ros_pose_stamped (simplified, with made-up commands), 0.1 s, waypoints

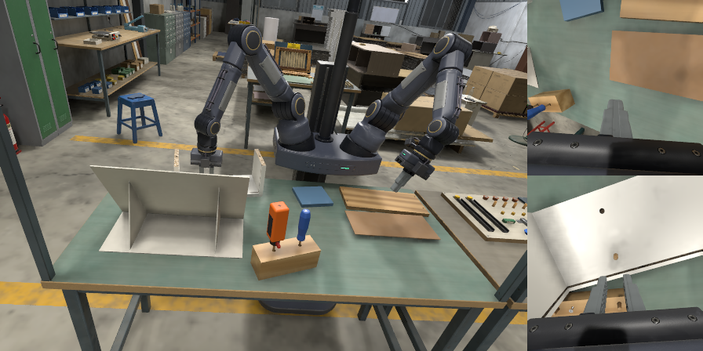R 300 -503 77, -3 0 -100, -1 100 0, 22. L 447 144 196, 9 -41 -91, 0 91 -41, 0. Base. Camera 1297 -367 682, -87 7 -49, 2 99 11
right_pose: {position: {x: 0.3003, y: -0.5031, z: 0.0768}, orientation: {x: 0.003, y: -1.000, z: 0.001, w: 0.015}}
right_gripper: {position: 0.0221}
left_pose: {position: {x: 0.4471, y: 0.1436, z: 0.1959}, orientation: {x: -0.010, y: 0.977, z: -0.210, w: 0.044}}
left_gripper: {position: 0.0000}
base: {forward: 0.0000, left: 0.0000, turn_left: 0.000}

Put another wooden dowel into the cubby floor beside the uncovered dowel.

right_pose: {position: {x: 0.3693, y: -0.5294, z: 0.1116}, orientation: {x: 0.003, y: -0.998, z: 0.002, w: 0.061}}
left_pose: {position: {x: 0.4481, y: 0.1440, z: 0.1953}, orientation: {x: -0.010, y: 0.976, z: -0.214, w: 0.046}}
base: {forward: -0.0005, left: 0.0000, turn_left: 0.000}
